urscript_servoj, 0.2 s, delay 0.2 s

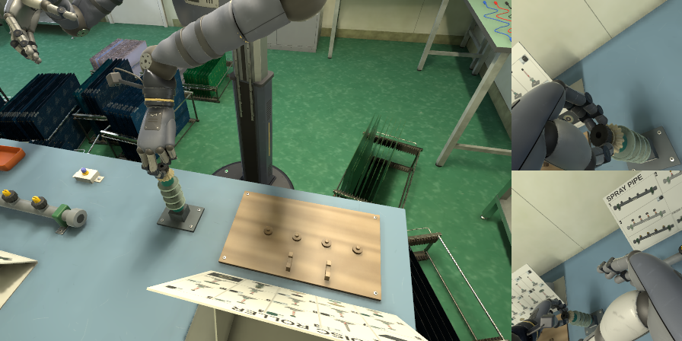R joints 46 41 -21 122 -110 78 -86, 510 -100 436, -1 90 -44, 93 -15 -33, 96, tips 15 -12 123, 21 106 124, 4 106 125, -13 107 122, -28 104 102. L joints 100 35 -121 110 51 -73 111, 551 168 197, -1 0 -100, -92 -40 1, 22, tips 16 -27 124, 24 -64 125, 6 -65 125, -10 -41 57, -21 -41 52. Torso joints 852. Base. Camera 840 617 676, -57 -38 -73, -51 86 -4
servoj([0.7952, 0.7220, -0.3701, 2.1317, -1.9163, 1.3572, -1.4964]) # right
rq_move(0) # right
set_thumb([0.015, -0.012, 0.123]) # right
set_index([0.021, 0.106, 0.124]) # right
set_middle([0.004, 0.106, 0.125]) # right
set_ring([-0.013, 0.107, 0.122]) # right
set_little([-0.028, 0.104, 0.102]) # right
servoj([1.7440, 0.6085, -2.1108, 1.9134, 0.8903, -1.2664, 1.9398]) # left
rq_move(197) # left
set_thumb([0.016, -0.027, 0.124]) # left
set_index([0.024, -0.064, 0.125]) # left
set_middle([0.006, -0.065, 0.125]) # left
set_ring([-0.010, -0.041, 0.057]) # left
set_little([-0.021, -0.041, 0.052]) # left
set_torso([0.852])
set_base([0.000, 0.000, 0.0000])

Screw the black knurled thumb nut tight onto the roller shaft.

servoj([0.7964, 0.7226, -0.3688, 2.1307, -1.9143, 1.3586, -1.4965]) # right
servoj([1.8578, 0.7769, -2.2736, 1.9093, 0.9332, -0.6047, 1.1297]) # left
rq_move(235) # left
set_thumb([0.015, -0.040, 0.121]) # left
set_index([0.023, -0.056, 0.123]) # left
set_middle([0.007, -0.059, 0.123]) # left
set_ring([-0.011, -0.042, 0.056]) # left
set_base([0.000, 0.000, -0.0001])
